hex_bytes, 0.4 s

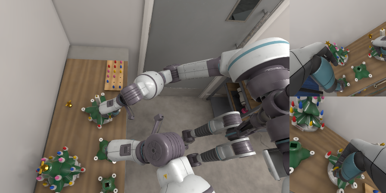R -107 881 323, 0 100 1, -100 0 -4, 0, tips 22 44 153, 24 73 155, 9 56 79. L -20 660 92, 0 100 0, 100 0 3, 35, tips 22 -20 153, 22 -96 154, 8 -55 93. Base. Camera 995, 9 88 46, 99 -10 0

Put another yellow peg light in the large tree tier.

810814812800800800FFF800800800800800800800800800800800800800800800B3A800800800800800800800800800800800800
